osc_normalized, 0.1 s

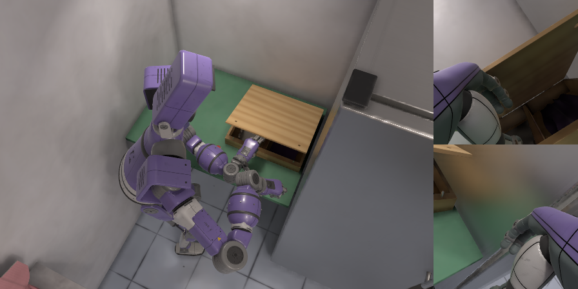R 406 -127 180, 1 0 -100, 100 6 1, 55, tips 14 11 124, 24 82 125, 6 82 125, -10 40 66. L 390 135 112, 44 57 -70, -39 -58 -72, 40, tips 15 -19 124, 24 -74 125, 6 -75 126, -10 -41 66. Base. Camera 187 -711 1687, 1 48 -88, 100 -5 -2

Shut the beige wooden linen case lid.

[0.000, 0.000, 0.000, 0.000, 0.000, 0.000, -0.15, 0.000, 0.000, 0.000, 0.000, 0.000, 0.000, 0.000, 0.000, 0.000, 0.000, 0.000, 0.000, -0.002, -0.002, -0.024, 0.000, 0.000, 0.000, 0.16, 0.000, 0.000, 0.000, 0.000, 0.000, 0.000, 0.000, 0.000, 0.000, 0.000, 0.000, 0.000, 0.000, 0.000, 0.000]
